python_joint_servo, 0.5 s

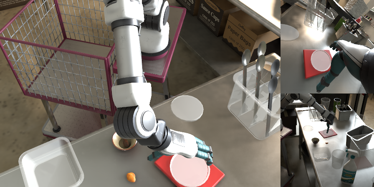R joints 94 37 21 94 30 59 -113, 491 -633 88, 2 0 -100, 94 34 2, 96, tips 15 -30 113, 21 123 113, 4 123 114, -13 124 110. Camera 490 -1005 775, -18 62 -76, 96 28 0
arm.servo_j([1.639, 0.641, 0.374, 1.636, 0.526, 1.033, -1.978])
arm.gripper.move(0.096)
arm.move_thumb(0.015, -0.030, 0.113)
arm.move_index(0.021, 0.123, 0.113)
arm.move_middle(0.004, 0.123, 0.114)
arm.move_ring(-0.013, 0.124, 0.110)

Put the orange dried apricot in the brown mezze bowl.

arm.servo_j([1.644, 0.643, 0.370, 1.627, 0.521, 1.046, -1.979])
arm.move_thumb(0.015, -0.026, 0.116)
arm.move_index(0.019, 0.118, 0.117)
arm.move_middle(0.004, 0.108, 0.117)
arm.move_ring(-0.013, 0.115, 0.114)
